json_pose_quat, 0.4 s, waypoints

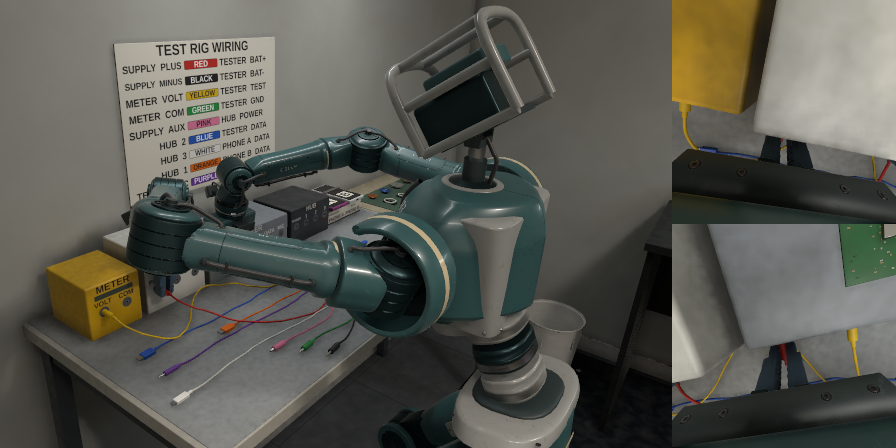R 527 97 60, 17 0 -98, -1 -100 0, 9. L 529 258 60, 18 -1 -98, 1 -100 1, 9. Base. Camera -299 853 611, 53 -76 -38, -81 -59 4
{"right": {"position": [0.527, 0.097, 0.060], "rotation": [0.002, -0.996, 0.003, -0.088], "gripper": 0.009}, "left": {"position": [0.529, 0.258, 0.060], "rotation": [0.005, 0.996, 0.003, 0.089], "gripper": 0.009}, "base": [0.000, 0.000, 0.000]}

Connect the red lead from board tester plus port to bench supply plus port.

{"right": {"position": [0.540, 0.097, 0.060], "rotation": [0.003, -0.996, 0.003, -0.090], "gripper": 0.000}, "left": {"position": [0.541, 0.258, 0.060], "rotation": [0.006, 0.996, 0.003, 0.091], "gripper": 0.000}}
